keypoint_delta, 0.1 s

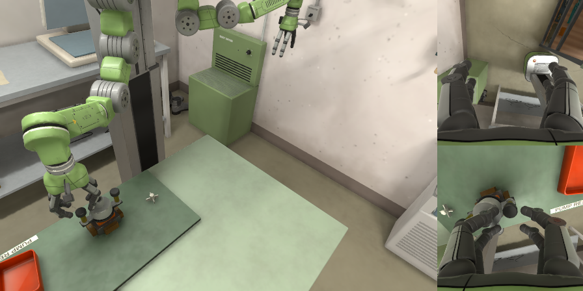R -330 621 437, 0 100 0, -87 0 -49, 36, tips 18 -26 147, 18 26 147, -18 26 147, -18 -26 147. L 344 457 1258, 0 100 0, -52 0 -86, 126, tips 18 74 147, 18 -74 147, -18 -74 147, -18 74 147. Base. Camera 745, 5 65 75, 100 -8 0

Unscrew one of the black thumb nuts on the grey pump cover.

R500504500504499502496499498t500500500i500500500m500500500r500500500 L500500500 B500500500
